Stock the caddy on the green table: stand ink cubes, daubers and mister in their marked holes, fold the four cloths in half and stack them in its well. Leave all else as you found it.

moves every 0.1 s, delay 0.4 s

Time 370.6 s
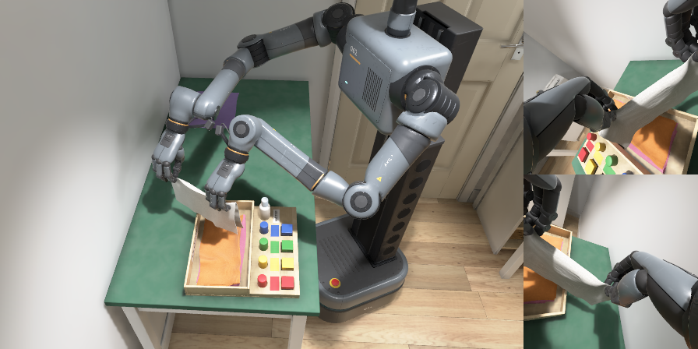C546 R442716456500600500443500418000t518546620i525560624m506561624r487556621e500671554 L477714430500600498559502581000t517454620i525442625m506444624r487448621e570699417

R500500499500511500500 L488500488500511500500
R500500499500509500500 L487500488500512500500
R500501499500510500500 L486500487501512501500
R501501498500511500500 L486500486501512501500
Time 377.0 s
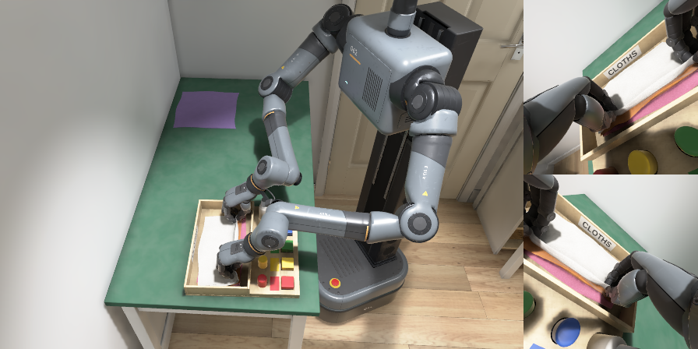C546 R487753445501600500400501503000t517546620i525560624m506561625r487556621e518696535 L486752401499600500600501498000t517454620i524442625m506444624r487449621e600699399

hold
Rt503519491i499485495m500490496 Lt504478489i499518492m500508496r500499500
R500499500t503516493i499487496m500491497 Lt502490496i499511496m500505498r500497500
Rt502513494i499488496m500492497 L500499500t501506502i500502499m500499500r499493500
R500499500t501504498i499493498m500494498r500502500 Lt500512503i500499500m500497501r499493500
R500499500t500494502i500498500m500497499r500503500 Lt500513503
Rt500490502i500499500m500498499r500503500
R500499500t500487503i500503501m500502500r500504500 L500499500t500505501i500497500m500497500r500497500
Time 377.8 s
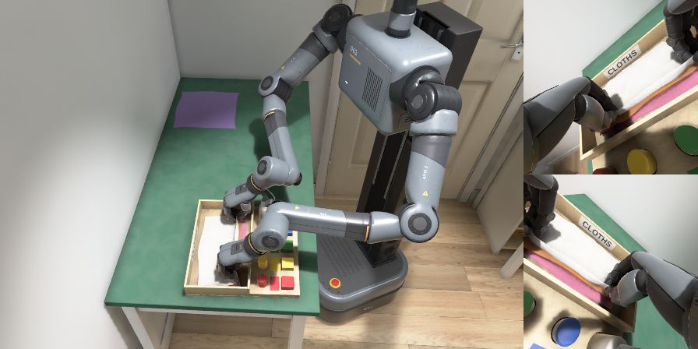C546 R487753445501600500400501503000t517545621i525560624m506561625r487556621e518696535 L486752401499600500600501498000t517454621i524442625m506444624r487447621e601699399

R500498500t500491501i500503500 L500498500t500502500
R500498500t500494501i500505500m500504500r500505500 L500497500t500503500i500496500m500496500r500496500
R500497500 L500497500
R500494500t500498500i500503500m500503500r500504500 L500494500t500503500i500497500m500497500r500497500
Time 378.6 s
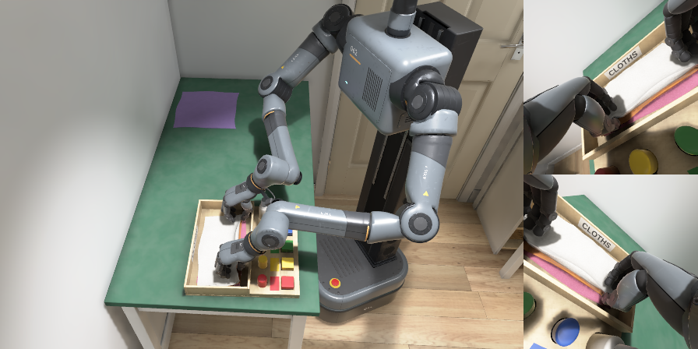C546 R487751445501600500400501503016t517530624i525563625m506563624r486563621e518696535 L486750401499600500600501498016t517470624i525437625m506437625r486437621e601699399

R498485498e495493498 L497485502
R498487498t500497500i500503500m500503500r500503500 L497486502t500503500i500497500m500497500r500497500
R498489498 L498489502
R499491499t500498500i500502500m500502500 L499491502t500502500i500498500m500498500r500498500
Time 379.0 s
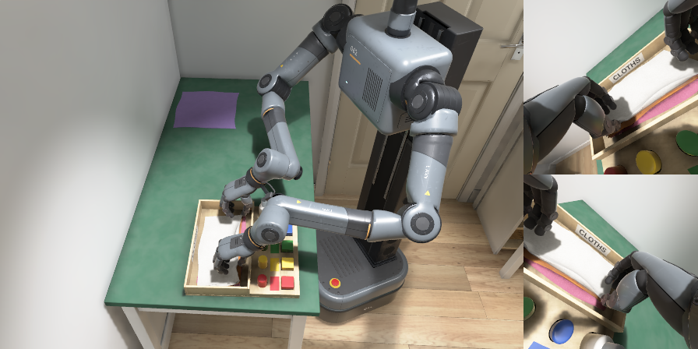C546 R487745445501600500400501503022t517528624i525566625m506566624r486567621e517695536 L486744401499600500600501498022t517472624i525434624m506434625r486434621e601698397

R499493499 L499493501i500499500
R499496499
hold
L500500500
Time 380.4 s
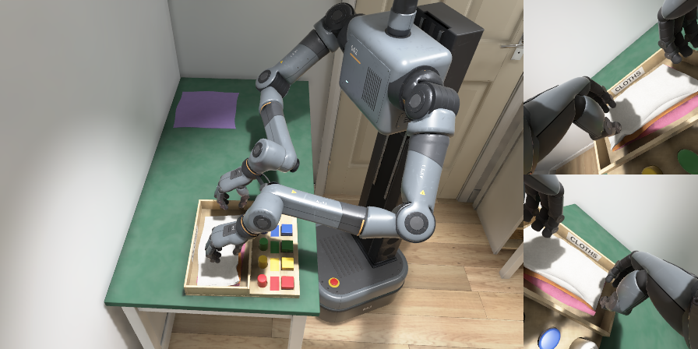C546 R483738449501600501400501507030t517523624i526570625m506570625r485570621e516692537 L480737407498600500600502493030t516476624i526430625m506430625r485430621e596696396

L500500501 B500500426
B500500423
B500500421
B500500421
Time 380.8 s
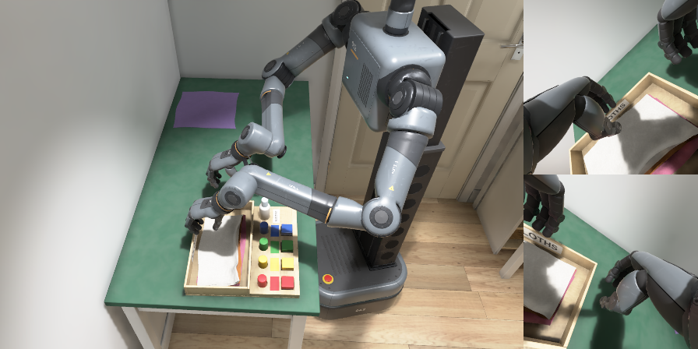C546 R475738472501600500403501524030t517523624i526570625m506570625r485570621e521692552 L464737431499600500597501476030t516476624i526430625m506430625r485430621e578696400

B500500424
R501499500 B500500428
B500500433
B500500441
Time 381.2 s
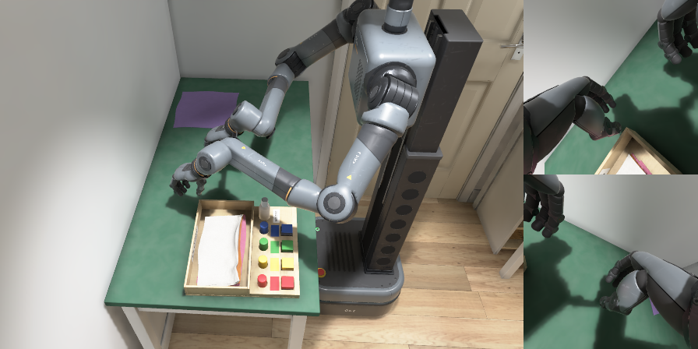C546 R470738500501600500410501544030t517523624i526570625m506570625r485570621e533692570 L451737462499600501590501457030t516476624i526430625m506430625r485430621e554696410

R500500499 L501500499 B500500449
B500500458
L500500498 B500500469
B500500481
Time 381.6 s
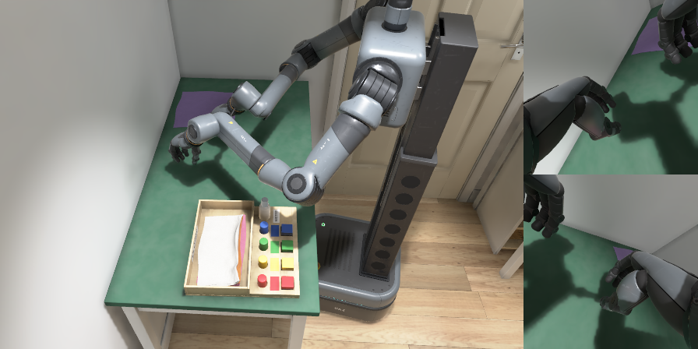C546 R471738531501600500422501562030t517523624i526570625m506570625r485570621e549692586 L445737498499600501578501438030t516476624i526430625m506430625r485430621e533696425

R500500498 B500500492
R500500498500499500500 L500500498
hold
hold
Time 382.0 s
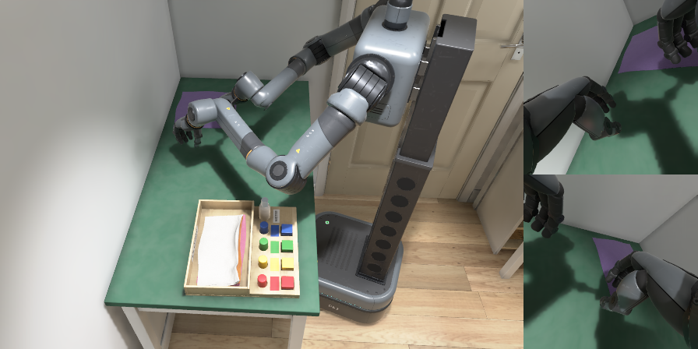C546 R476738550501600499431501573030t517523624i526570625m506570625r485570621e559692593 L445737521499600501569501427030t516476624i526430625m506430625r485430621e523696435

hold
hold
R499500505500499500500 L500500503500499500500
R497500510500497500500m500501500r500501500 L500500506500497500500t500501500
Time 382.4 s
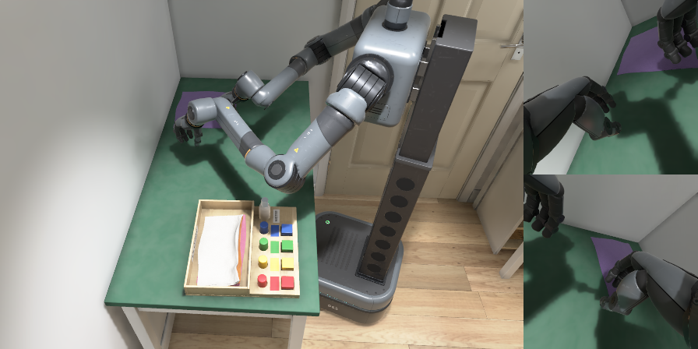C546 R476738550501600499431501573030t517523624i526570625m506570625r485570621e561692594 L445737522499600501568501427030t516476624i526430625m506430625r485430621e522695436

R495500517500495500500 L500500510500495500500
R494499523500494500500i500501500 L500499513500494500500i500499500m500499500r500499500
R493499529500492501500 L500499517500493500500
R491500534500490501500t500499500 L499500520500491500500t500501500
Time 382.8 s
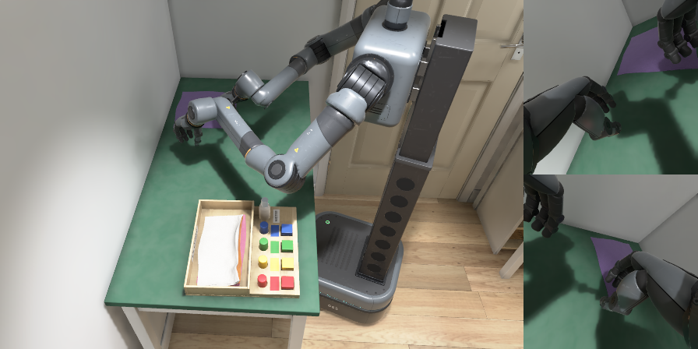C546 R475738552501600500430501572030t517523624i526570625m506570625r485570621e561692594 L445737522499600501569501428030t516476624i526430625m506430625r485430621e522696437

R490501535500490500500 L500501527500488501500
R489501536500490500500i500501500m500501500r500501500e509489522 L500501532499486501500m500499500
R488502537500489501500 L500502529499488500500
R488503538500489501500t500499500 L501502523500491500500t500501500i500499500r500499500
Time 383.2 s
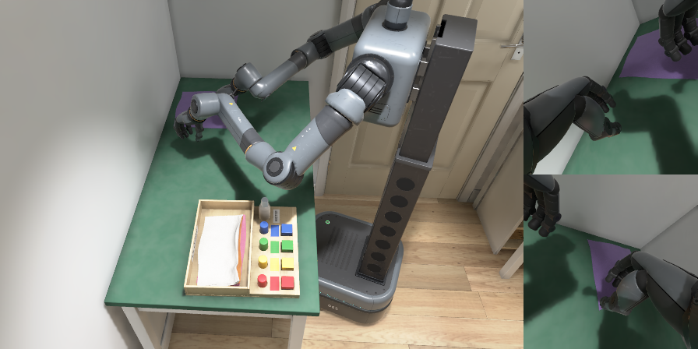C546 R473738561501600500424501565030t517523624i526570625m506571625r485571621e564691601 L445737527499600501575501434031t516477624i526429625m506429625r485429621e521698442

R488503537500489500500 L502504524500490500500
R487503537500489500500t500499500i500501500m500501500r500501500 L501504528500489501500i500499500m500499500
R486505538500489500500 L502506529500489501500
R486507538500489501500t500499500 L502507528500489500500t501501500i500499500r500499500
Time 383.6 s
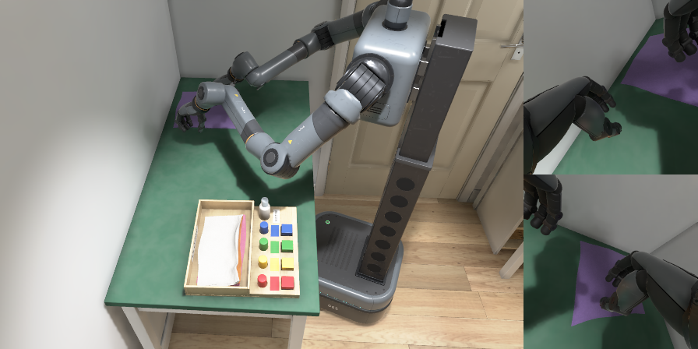C546 R467739579501600500413501550032t517523624i526571625m506571625r485572621e568687611 L445738541499600500587501450032t516477624i526429625m506428625r485429621e520701454

R486507537500489501500 L502507528500489500500
R486508537500489500500t500499500m500501500 L502508528500489501500t500501500
R485510536500489500500 L503510529500488501500t500501500
R485511535500489500500t500499500i500501500r500501500 L503512531500488500500i500499500m500499500r500499500e498489535
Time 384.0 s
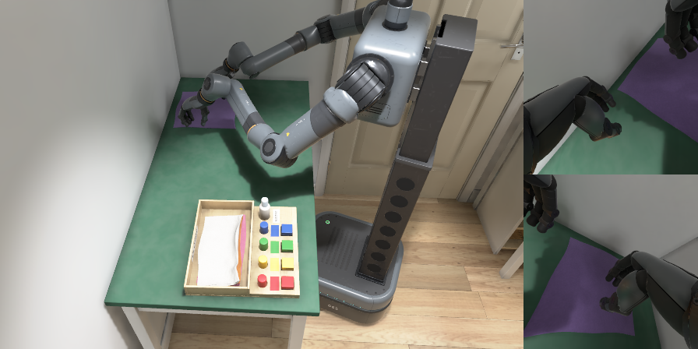C546 R462741595501600500406501535034t517522624i526572625m506572625r485572621e570683616 L446740553499600500594501465034t516478624i526428625m506428625r485428621e520702467

R486512534500489501500 L503512530500489500500t500501500e498486535
R487512532500489501500t500499500i500501500m500501500 L502511526500490500500i500500501e502487534
R490514524501492501500 L502512519500492500500i500501500e505490527
R493516515501496500500 L502512511500496501500t500499500m500501500r500501500e504494518
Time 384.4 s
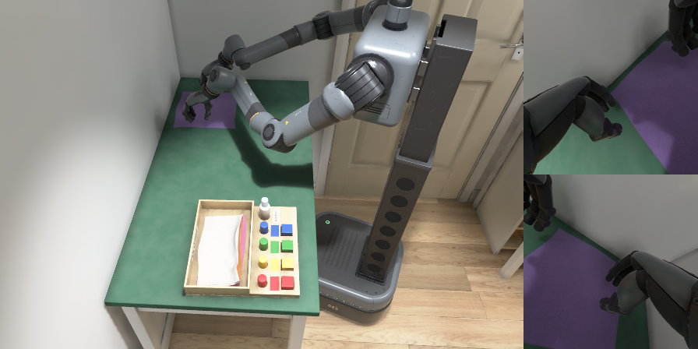C546 R456744609501600500402501520035t517521624i526572625m506573625r485573621e568679617 L446743564499600500598501480035t517479624i526427625m506427625r485427621e520701482

R496516508501498500500 L501511506500498501500
R498512504 L500508503
R500507503
L501501501
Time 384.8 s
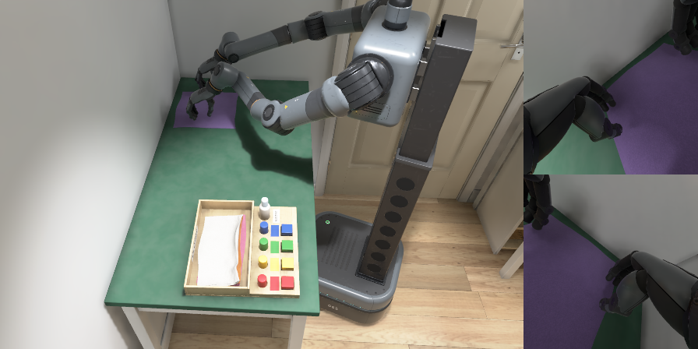C546 R451751623501600499400501505037t517520624i526573625m506574625r485573621e560677611 L448749576499600499600501496036t517480624i526427625m506427625r485426621e521695496

R500500500
hold
R500500499500499500500
R501500500
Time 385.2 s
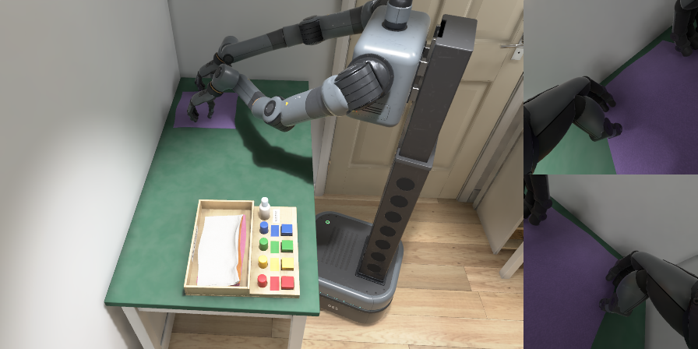C546 R450755625501600500400501503037t517520624i526574625m506574625r485573621e555677602 L448752577498600500600502497035t517479624i526428625m506428625r485427621e522694499

R502500500
R503502500
R504503500
R503503500
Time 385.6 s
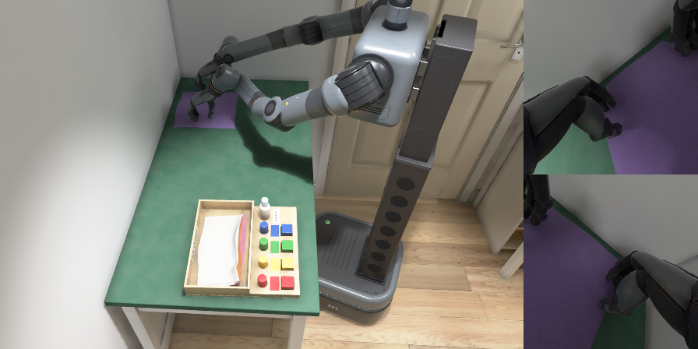C546 R450755625501600500400501503037t517520624i526574625m506574625r485573621e554677602 L448752577498600500600502497035t517479624i526428625m506428625r485427621e522694499

R501503501
R500503500
hold
R500501500
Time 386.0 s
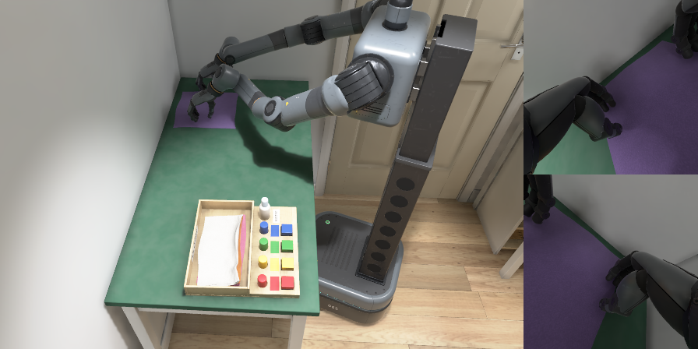C546 R451756625501600500400501503037t517520624i526574625m506574625r485573621e556678604 L448752577498600500600502497035t517479624i526428625m506428625r485427621e522694499

hold
hold
hold
R500501500
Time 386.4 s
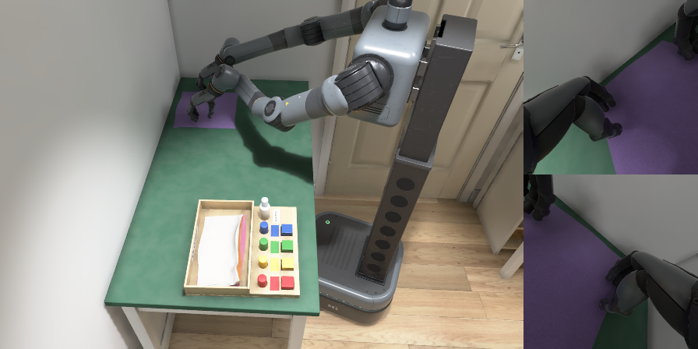C546 R451757625501600500400501503037t517520624i526574625m506574625r485573621e556678603 L448752577498600500600502497035t517479624i526428625m506428625r485427621e522694499

R500503500
R500504499
R501505500
hold
hold
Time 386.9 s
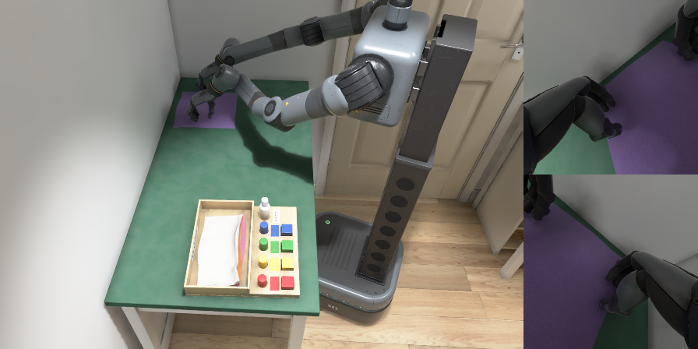C546 R451758625501600500400501503037t517520624i526573625m506574625r485573621e555678602 L448752577498600500600502497035t517479624i526428625m506428625r485427621e522694499

Ri500501500
hold
hold
Rt501500500
R501505500500500499500
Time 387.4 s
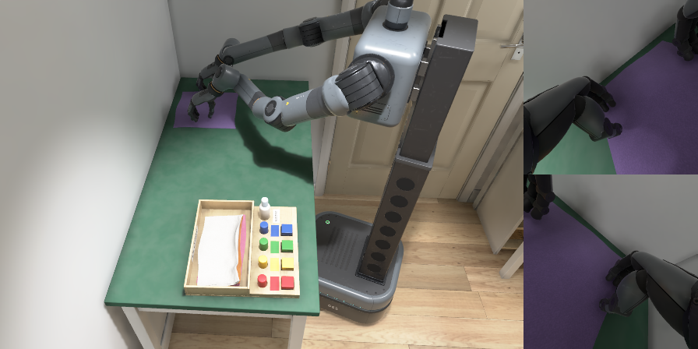C546 R451758625500600500400500503037t517520623i526573625m506574624r485573621e554678601 L448752577498600500600502497035t517479624i526428625m506428625r485427621e522694499

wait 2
R501505500
hold
Ri500502501m500501501
hold
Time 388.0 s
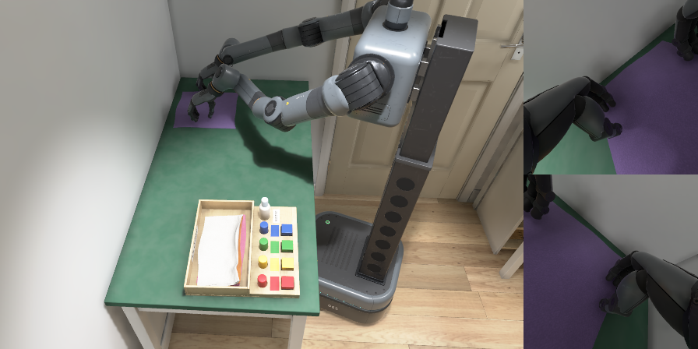C546 R451758625501600500400501502037t517519623i526573624m506573624r485573621e553678600 L448752577498600500600502497035t517479624i526428625m506428625r485427621e522694499

hold
Rt500503500i500499500m500499500r500496499
Rt500507499i500497499r501494499
Rt501513498i499493499m500497499
Rt502519496i499490498m500495499r500497500
Rt502525493i499487497m500492498r500498500
Rt502518495i499489497m500492498r500497500
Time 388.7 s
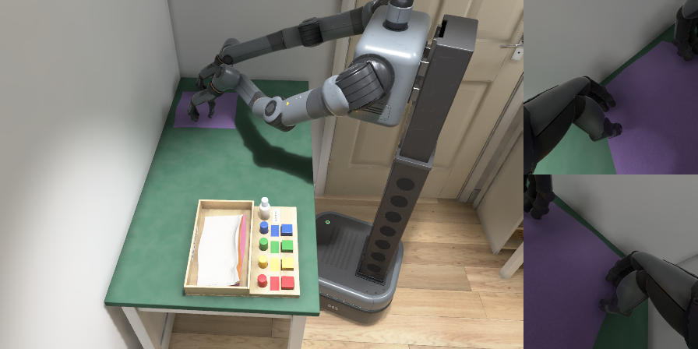C546 R451758625501600500400500502037t517519623i526573625m506573625r485573621e553678599 L448752577498600500600502497035t517479624i526428625m506428625r485427621e522694499

Rt501509498m500492499r500496500
Rt498482506i501509503m500499502r500502500
R503504500t498482506i501509503m500499502r500502500
Rm500499502
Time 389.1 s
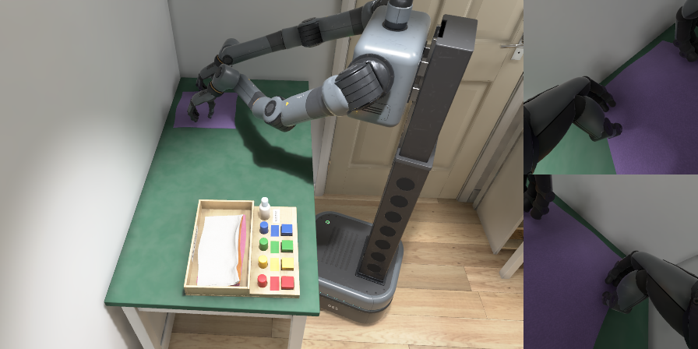C546 R450758625501600500400501502014t518537620i525563623m506571624r486567621e553678599 L448752577498600500600502497035t517479624i526428625m506428625r485427621e522694499

R502506500t499498501i500502501m500501501r500496500
R502506500t500504500i500498500m500500499
Rt500508498i500496499m500499499r500496500
hold
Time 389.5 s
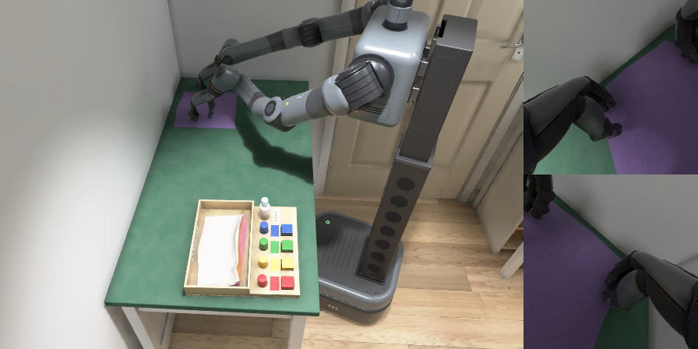C546 R450758625500600500400500502012t518536621i525562623m506567624r486566621e553678599 L448752577498600500600502497035t517479624i526428625m506428625r485427621e522694499

R502505501t500506498m500499500
Rt500502500i500497500r500499500
Rt500499501i500498500
hold
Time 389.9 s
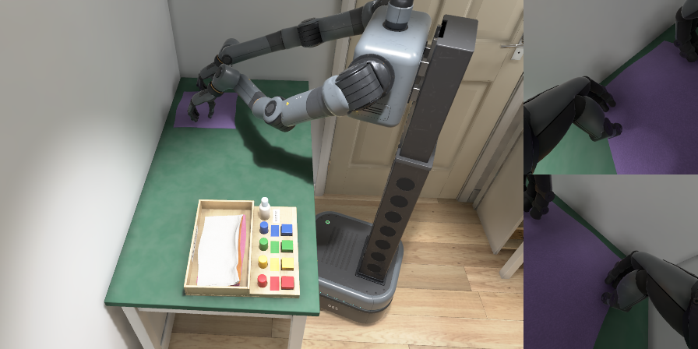C546 R451758625501600500400501502017t517532623i525565624m506567624r486563621e552677598 L448752577498600500600502497035t517479624i526428625m506428625r485427621e522694499

Rt500498501r500499500
R501501500t500497501i500499500
R502500500m500501501
R503499501t500497501
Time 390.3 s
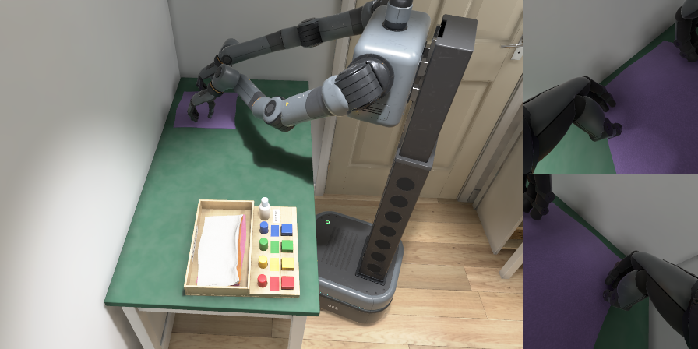C546 R450758625500600500400500502011t517537622i525564624m506566623r486562621e552677598 L448752577498600500600502497035t517479624i526428625m506428625r485427621e522694499

R504497501t500495501i500501501r500503500e508506510
R503496500t500491500i500505500m500502500r499508500e507505508
Rt500490500i501507500m500504500r499509500e504501505
R501499499t500494500i500504500m500502500r500505500
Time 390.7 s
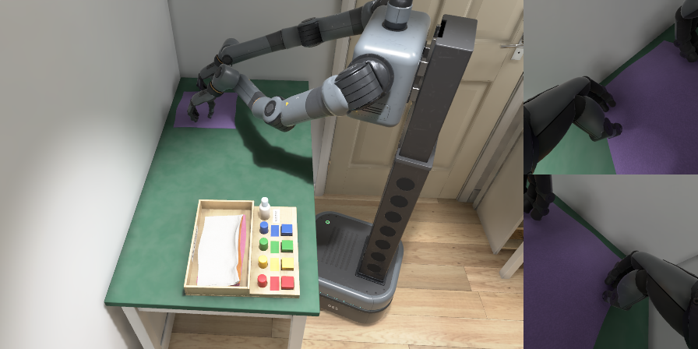C546 R450758625501600500400501503013t517535623i525564624m506566624r486561621e553678600 L448752577498600500600502497035t517479624i526428625m506428625r485427621e522694499

Rt500493500i501506500m500505500r499506500
R501500500
Rt500493500i501505500m500506500r499506500
R501499500
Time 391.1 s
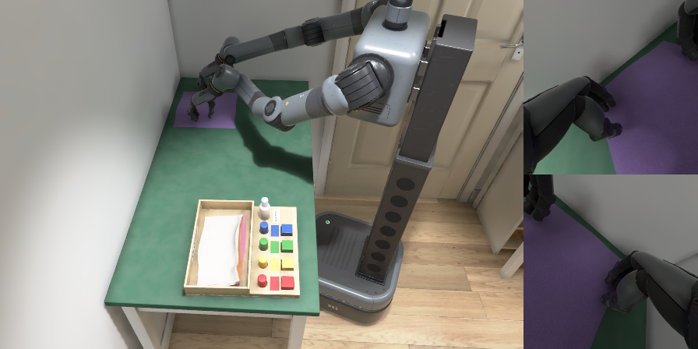C546 R452757625501600500400501503024t517527623i525568624m506569624r486568621e556679603 L448752577498600500600502497035t517479624i526428625m506428625r485427621e522694499

Ri500502500
hold
hold
Rt500498500i500502500m500502500r500502500
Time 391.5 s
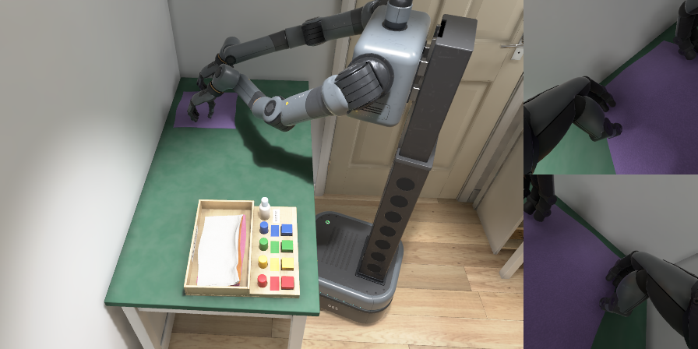C546 R452757625501600500400501503037t517520623i526574624m506574624r485574621e557679604 L448752577498600500600502497035t517479624i526428625m506428625r485427621e522694499

hold
hold
Ri500501500
hold
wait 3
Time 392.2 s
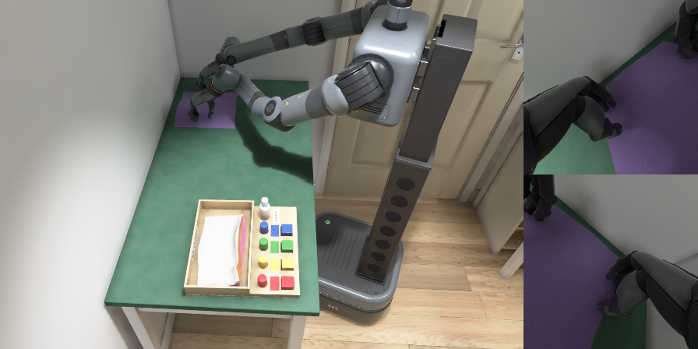C546 R452756625501600500400501503045t517516623i526578625m506578625r485578621e557679605 L448752577498600500600502497035t517479624i526428625m506428625r485427621e522694499

R500501500
hold
R499502499500501500500
hold
R500502500
R500501501
R500501500
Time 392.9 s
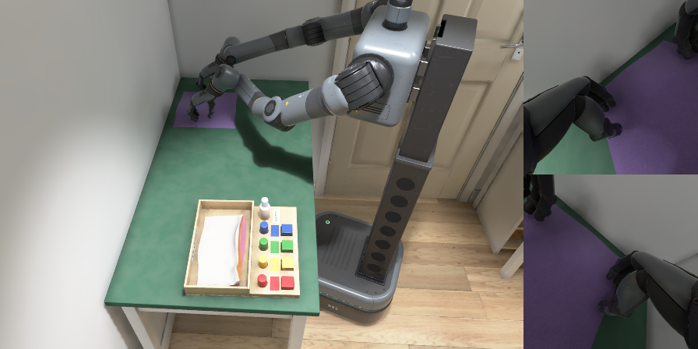C546 R452757625501600500400501503046t517516623i526578625m506578625r485578621e557679604 L448752577498600500600502497035t517479624i526428625m506428625r485427621e522694499

hold
hold
hold
R500502500
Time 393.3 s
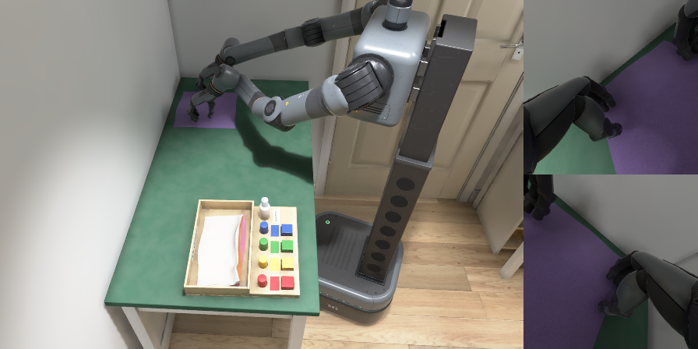C546 R452758625501600500400501503045t517516623i526578625m506578624r485578621e556679603 L448752577498600500600502497035t517479624i526428625m506428625r485427621e522694499

R500503500
R500505500
hold
Rm500501501
hold
R501505500
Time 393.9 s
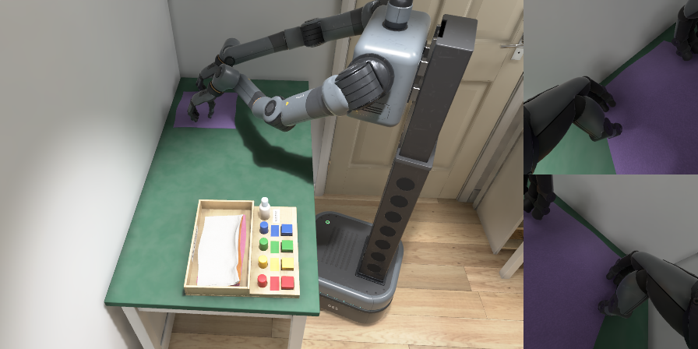C546 R451758625501600500400501503045t517515623i526577624m506578624r485578621e556679602 L448752577498600500600502497035t517479624i526428625m506428625r485427621e522694499

Ri500502500m500502501
Ri500502501
Rt500502501i500503501
Rm500503502
Rm500503501
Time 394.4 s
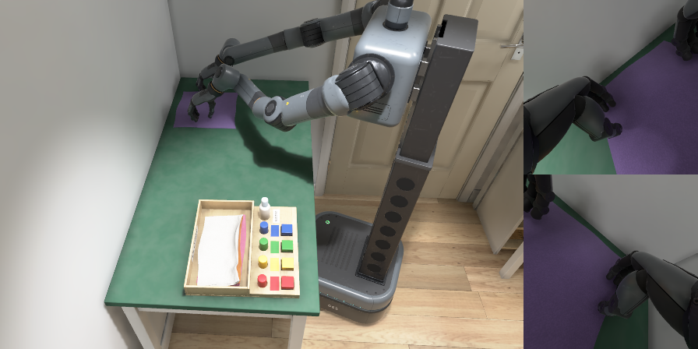C546 R451758625501600500400501503045t517515623i526577624m506577624r485578621e555679601 L448752577498600500600502497035t517479624i526428625m506428625r485427621e522694499

Rt500502500i500501500m500501501r500498500
Rm500500501r500499500
Rt500503499i500500499m500500501
R501505500m500501500
Rt500504499i500498500m500499500r500499500
Rt500506499i500497500m500498500r501494500
Rt501512499i499494500m500496500
Rt501517497i499490499m500495499
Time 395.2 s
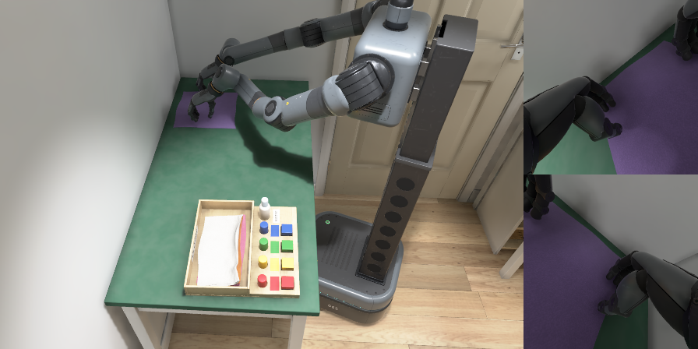C546 R451758625501600500400501503044t517516624i526577624m506576625r485577621e555679601 L448752577498600500600502497035t517479624i526428625m506428625r485427621e522694499

Rt501513498m500495499r500497500
R503505500t500505499i500494499m500495499r500496500
Rt500499500m500497500
Rt499495502i500496500m500499501r500499500
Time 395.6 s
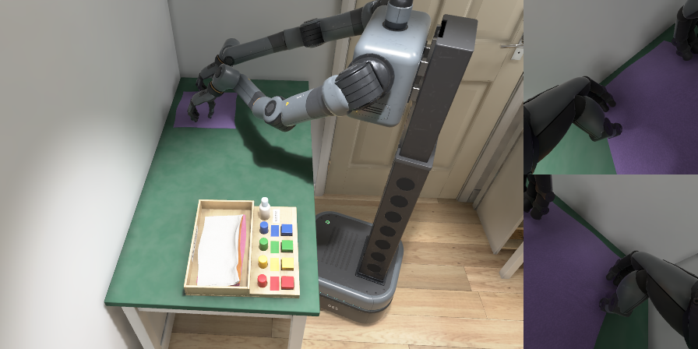C546 R451758625501600500400501503038t517521623i526575624m506575624r485572621e555679601 L448752577498600500600502497035t517479624i526428625m506428625r485427621e522694499

R503506500t499492502i500499500m500502501r500504500
Rt499490502i500501500m500504501r499506500
Rt500491501
Rt500490501
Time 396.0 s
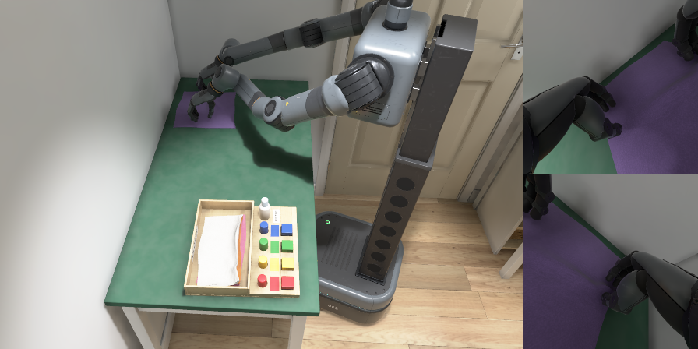C546 R451758625500600500400500503024t518531621i526573624m506570624r486568621e555679601 L448752577498600500600502497035t517479624i526428625m506428625r485427621e522694499

R503506500t500489501m500504500
Rt499489501m500504501
Rt499490501m500504501
Rt499495501i500499501m500500501r500499500
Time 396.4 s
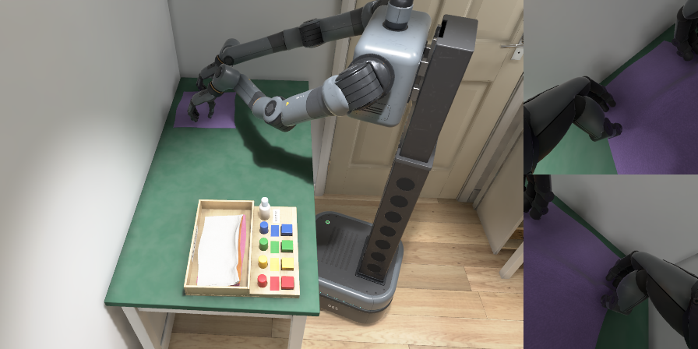C546 R451758625500600500400500503029t517526623i526573624m506571624r485573621e554679600 L448752577498600500600502497035t517479624i526428625m506428625r485427621e522694499

R503505500t500502500i500499500r500495500
Rt501509499i500496500m500498500
Rt501514498i499493499m500496499
Rt501515497i499492498r500498500
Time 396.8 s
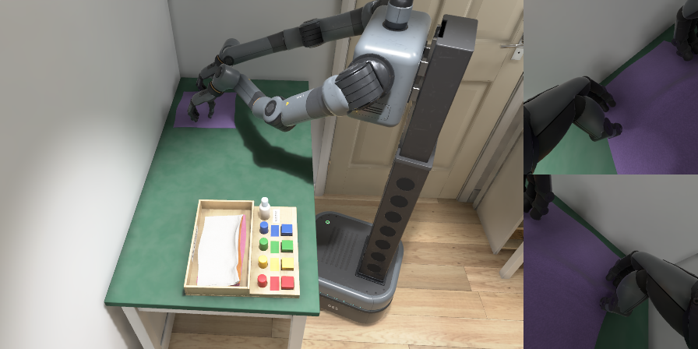C546 R451758625500600500400500503035t517522623i526574624m506573624r485574621e554679600 L448752577498600500600502497035t517479624i526428625m506428625r485427621e522694499

Rt501512497i499490498m500495499r500498500
Rt500506499r500497500
Rt500501500m500497500r500497500
Rt499500500i499493499r500497500
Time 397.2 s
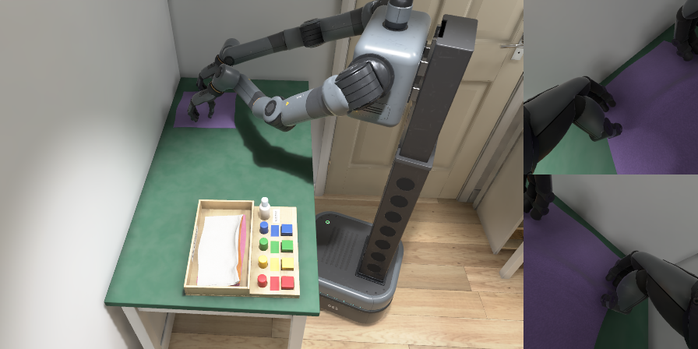C546 R451758625500600500400500503024t518531622i526573625m506571624r485569621e555679601 L448752577498600500600502497035t517479624i526428625m506428625r485427621e522694499

R503505500m500498500r500497500
Rt500501500i499493499m500497500
Rt500502500
R504506500t501505499i499491499m500497500r500499500
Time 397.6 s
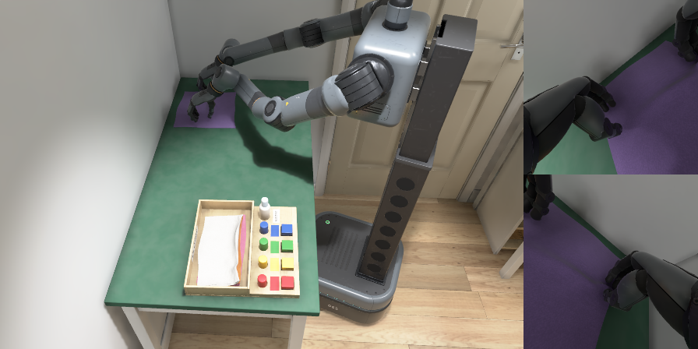C546 R451758625500600500400500503013t518538620i526569624m506567624r486566621e555679601 L448752577498600500600502497035t517479624i526428625m506428625r485427621e522694499

Rt501508498i499489498m500496499r500499500
R504506501t501509497i499488497m500495499r500498500
R504506501i499488497m500496499r500497500
R504505501t500502500i499491498
